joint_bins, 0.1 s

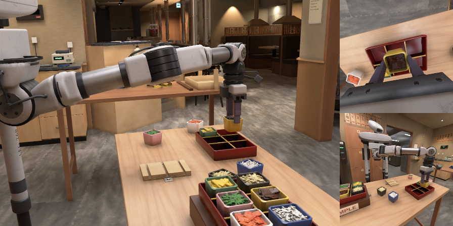R joints -1 102 -99 56 -75 89 43, 823 322 109, 0 0 -100, 22 -97 0, 56. Torso joints 622. Base. Camera 631 -796 405, -3 97 -24, 100 2 -3

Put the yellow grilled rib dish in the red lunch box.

128 125 126 128 126 125 128 119 128 128 128 128
